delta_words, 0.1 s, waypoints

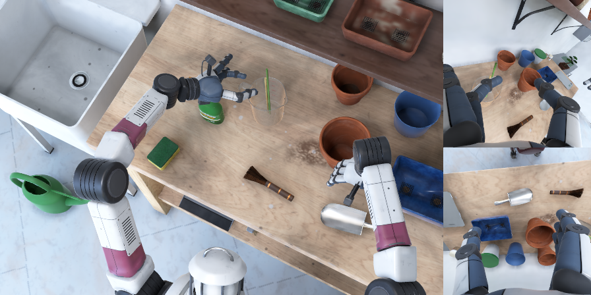R 200 1499 495, 0 100 0, -88 0 48, 126, tips 0 -75 145, 23 74 147, 0 74 147, -23 74 147. L -88 1474 797, 88 40 26, 41 -33 -85, 56, tips 0 40 145, 23 -102 130, 0 -34 147, -23 -102 130. Camera 2716, -10 92 38, 99 10 0

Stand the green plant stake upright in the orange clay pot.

R right 0 L right 18 up 2 away 27 tipaway 11 ccw 10 close 14t500491499i500500499m500511498r500500499
